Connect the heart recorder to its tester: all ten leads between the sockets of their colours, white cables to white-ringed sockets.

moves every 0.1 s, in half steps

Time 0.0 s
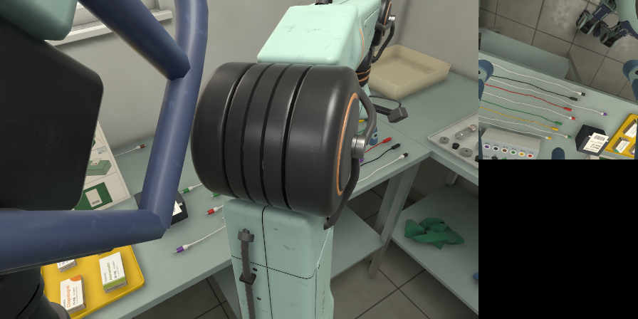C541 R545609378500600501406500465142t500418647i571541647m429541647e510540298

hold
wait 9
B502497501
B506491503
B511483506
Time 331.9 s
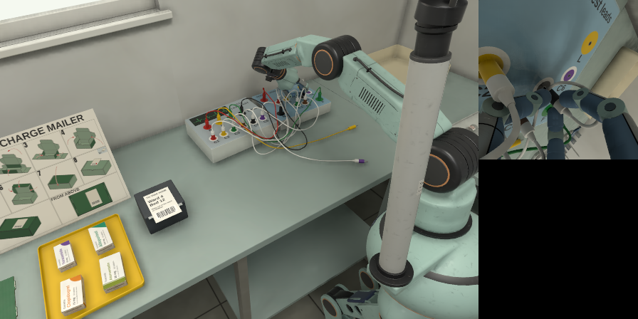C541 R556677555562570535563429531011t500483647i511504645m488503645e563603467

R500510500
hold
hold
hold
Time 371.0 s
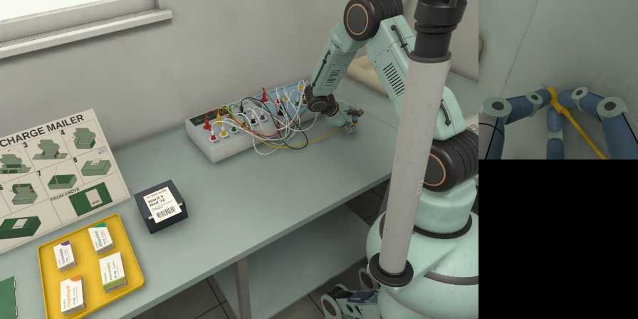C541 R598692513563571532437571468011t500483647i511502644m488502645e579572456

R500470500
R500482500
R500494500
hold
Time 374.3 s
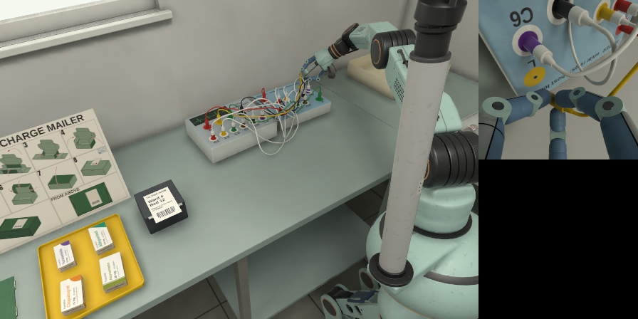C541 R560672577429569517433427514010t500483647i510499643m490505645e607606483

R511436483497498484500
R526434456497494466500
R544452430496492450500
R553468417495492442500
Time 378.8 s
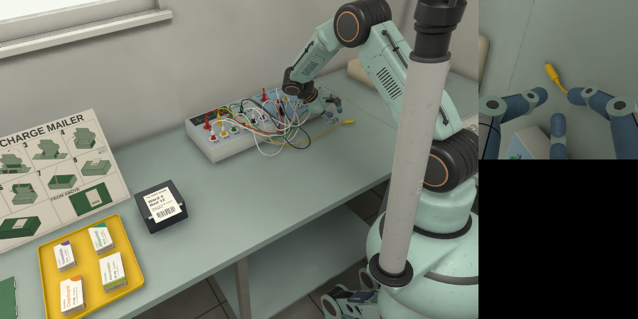C541 R582685519567571522433570477026t500478647i518510646m482510646e573576456

R496500500500498500500
hold
hold
R521508506500506500500t500503499i497499499m503498499
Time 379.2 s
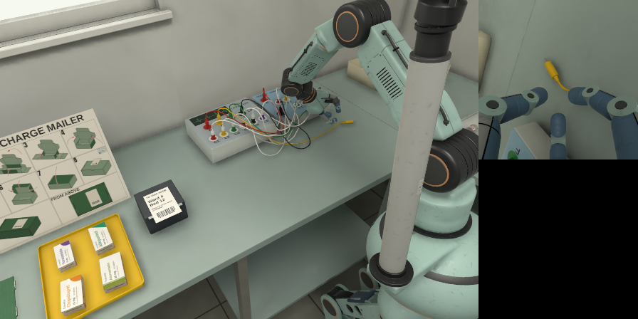C541 R581684519567571523433571477026t500478647i518510646m482510646e572576456

R543518512500510500500t500512495i487493493m513492493
R552522518500512500500t500504498i495498498m504498498
R550522518502512500500t500511495i486492493m514492493
R545524514502512500500t500499501i502501502m499501502
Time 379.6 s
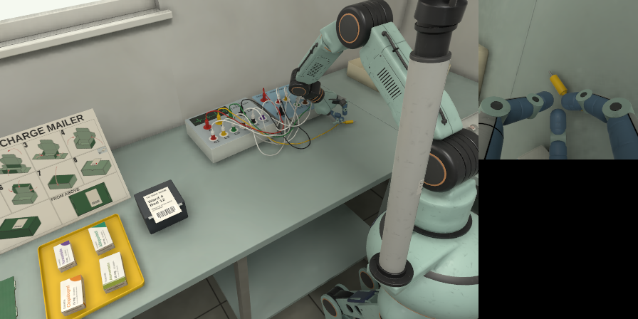C541 R591689522569571517431571483009t500486644i510506642m490506642e576579460

R537524513500510500500t500507497i492495496m508495496
R523522508t500496503i503502503m497502503
R510522503t500494503i507504504m492505504
R504520500t500493504
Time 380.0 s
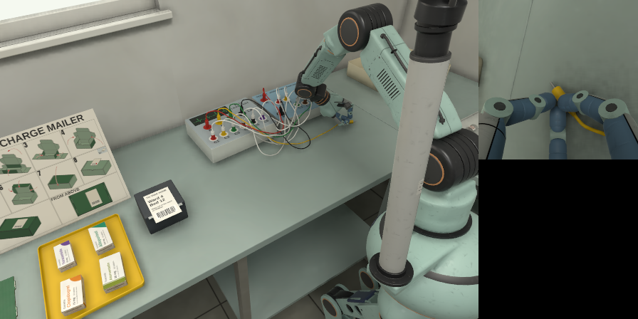C541 R596694524569571514431571486006t500486645i508503642m491504643e578583464

R502522498i508507505m493505504
R502514500
Rm497505502
Ri504506503m497507503
Ri504507503m496508503
Ri489497498m512497498
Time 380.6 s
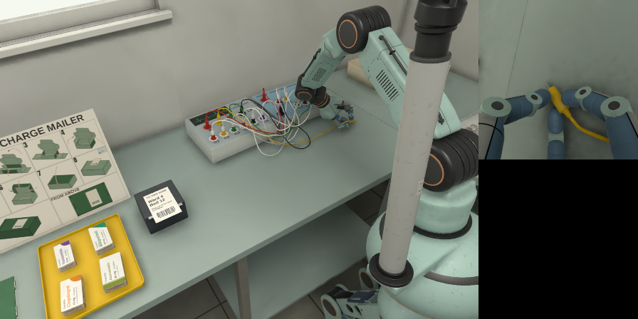C541 R596696524569571514431571486015t500482647i513505645m486505645e577584465

Ri483494492m517494492
hold
Ri485498493m514499493
Ri486501494m514501494
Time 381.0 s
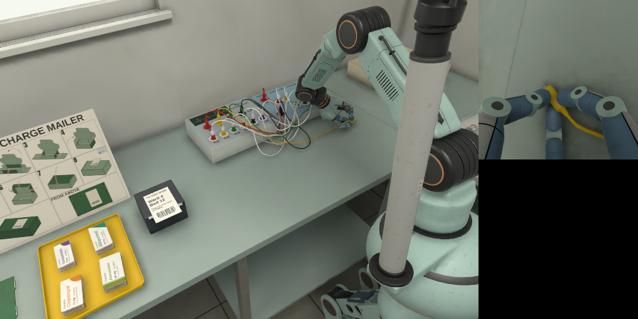C541 R597696524569571514431571486011t500482647i511500644m489500644e577585465

hold
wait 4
R500494500
R498488500
R498482500
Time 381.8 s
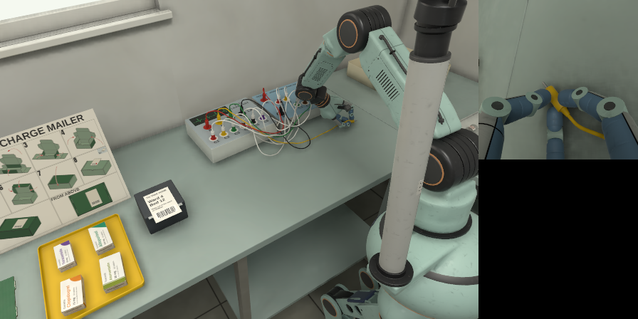C541 R597695524569571514431571486011t500482647i511502645m489502645e578584465

R498478500
R500472500
R500470500
R500480500
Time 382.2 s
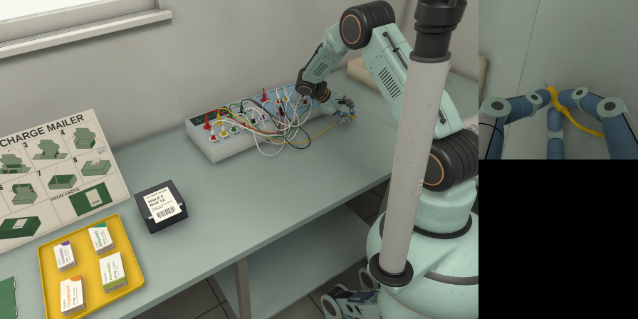C541 R597690524569571514431571486011t500482647i511502645m489502645e578580462

hold
hold
hold
R496482504501502514500
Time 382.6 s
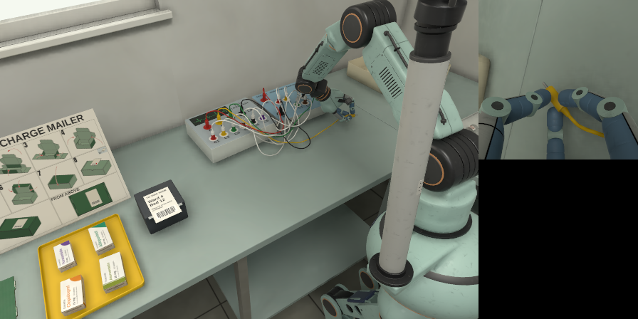C541 R596688524568572514430570486011t500482647i512502645m489502645e579580462

R491462509500504528500
R489446513500506540500
R487440515498506548500
R485438515498506550500
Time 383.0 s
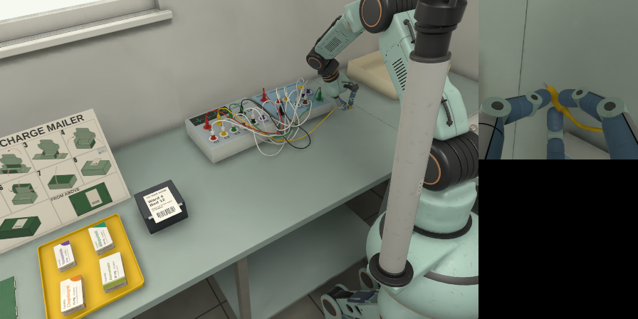C541 R593677527543589511411545489011t500482647i512502645m489502645e587569456

R483436518501508552500
R480440522501508552500
R476444526501506552500
R473452533499506552500
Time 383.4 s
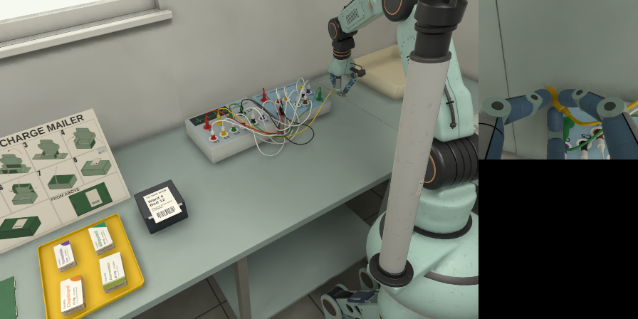C541 R588666531512599510401513493011t500482647i512502645m489502645e596561451

R467458539499506552500
R460468548501506552500
R457476554500506550500
R455486556500506546500
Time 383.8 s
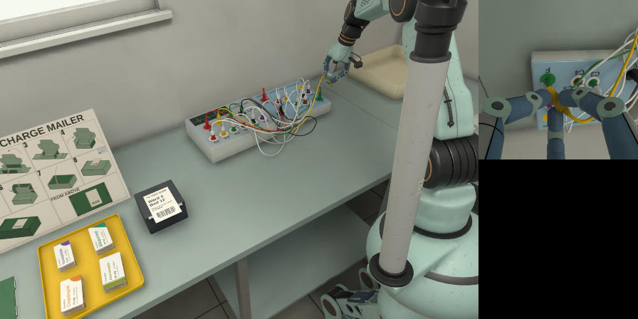C541 R577657543471595511404471498011t500482647i512502645m489502645e602563455

R453496558500506542500
R453502556499504538500
R455504556499504536500
R459508556499504532500
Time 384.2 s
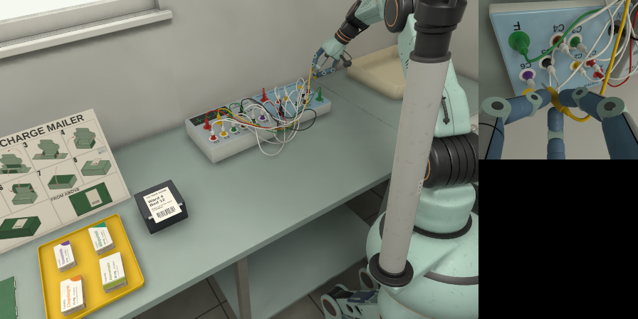C541 R568656554449585511414449501011t500482647i512502645m489503645e604573465

R465514553498504528500
R472520553500504524500
R482522550500502520500
R488526547501502514500
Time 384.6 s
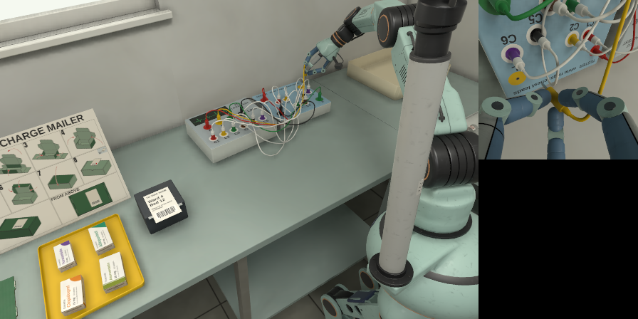C541 R561659565435575512425434503011t500482647i512502645m489503645e606587474

R494528545501502510500
R498528540501502508500
R501530536501502506500
R502530526500502504500
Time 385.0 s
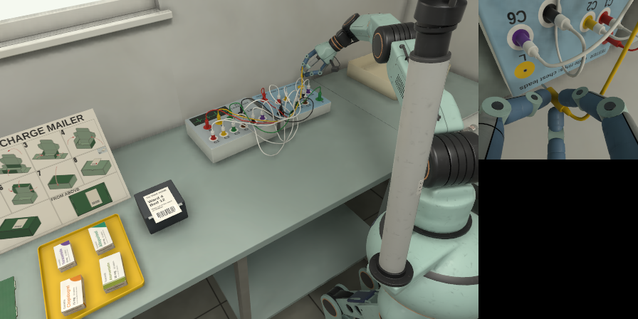C541 R560666574431571513429430504011t500482647i512502645m489503645e607601481

R502532520
R501526514
R501522508
R500510504
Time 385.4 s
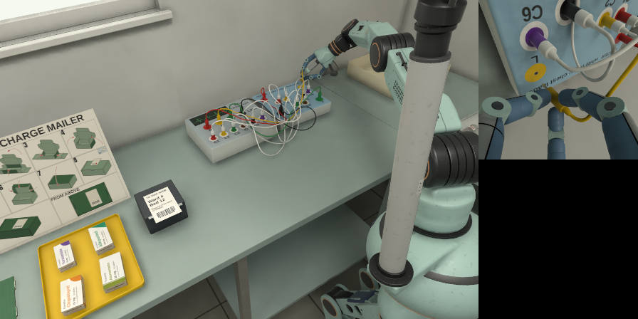C541 R560671577430571513429430504011t500482647i512502645m489503645e607609484

hold
R500500500
hold
hold
